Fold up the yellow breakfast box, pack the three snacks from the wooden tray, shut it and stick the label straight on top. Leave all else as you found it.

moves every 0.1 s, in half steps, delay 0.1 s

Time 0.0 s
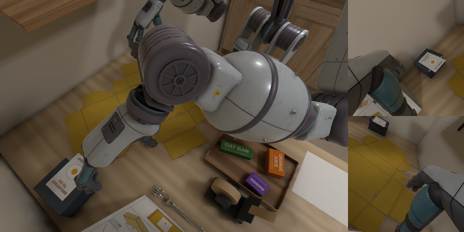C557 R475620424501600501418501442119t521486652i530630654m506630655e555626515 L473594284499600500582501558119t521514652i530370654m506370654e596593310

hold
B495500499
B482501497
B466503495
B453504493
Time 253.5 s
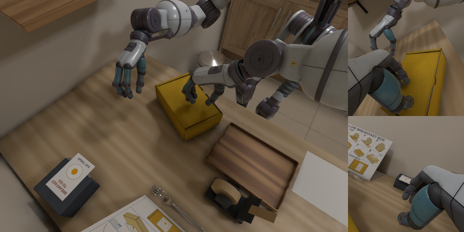C557 R465621354494587451452454425035t521531653i529585655m506586654e543620489 L524621347491600499592508462030t521468653i530417654m506417654e638530273

R483482447485510521500 L487498475499534498500
R486484450485510521500 L489500476499532496500
R486484450485510521500 L485500473499532496500e486492504
R485484447485510521500 L485500474499534498500e502542499
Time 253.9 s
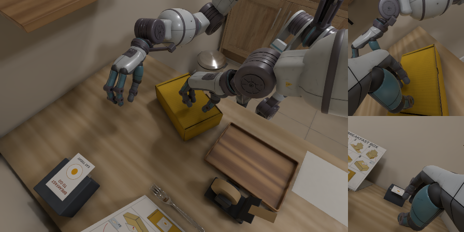C557 R460617343478579443455440434036t521530653i529586655m506586654e547623479 L521620342493600500580506440030t521468653i530417654m506417654e632516275

R484484443485510521500e515506452 L489504474499536496500e507570496
R481486438485510523500e503500455 L489502476499536498500e504570501
R471486424485510523500e500492437 L490498484501524498500
R460498411485510523500e499484414
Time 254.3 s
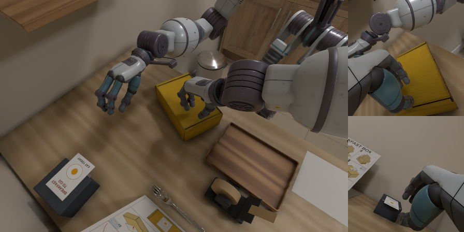C557 R456613330463569438460428444036t521530653i529586655m506586654e549624469 L518620337494600501563504423030t521468653i530417654m506417654e633527274

R452518404489508515500e483470411 L498500499500502500500
R449542413e464458426
R463536445e468466455
Re487486481
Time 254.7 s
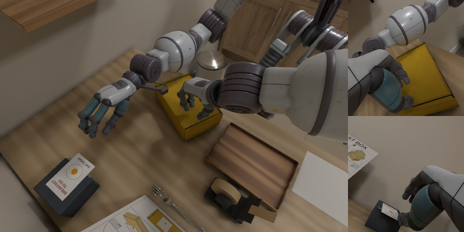C557 R446617312455561435465421450036t521530653i529586655m506586654e545618453 L518620336495600501562504421030t521468653i530417654m506417654e633529275

R498502499
hold
hold
hold
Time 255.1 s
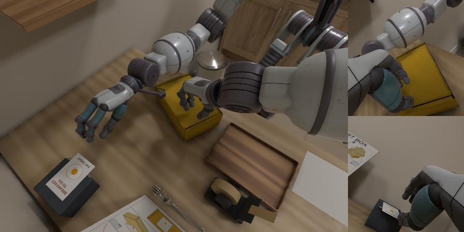C557 R445618311455561435465421450036t521530653i529586655m506586654e543616451 L518620337495600501562504421030t521468653i530417654m506417654e633529275

L501502498
R501502498
L502500499
hold
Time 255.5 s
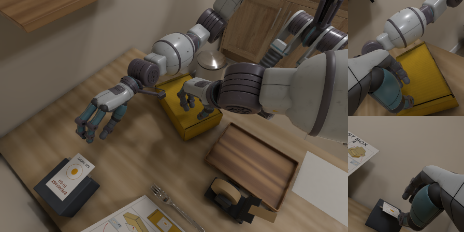C557 R445619310455561435465421450036t521530653i529586655m506586654e544616451 L518620336495600501562504421030t521468653i530417654m506417654e633529275

hold
hold
R488520484511498493500
R477538466519498487500
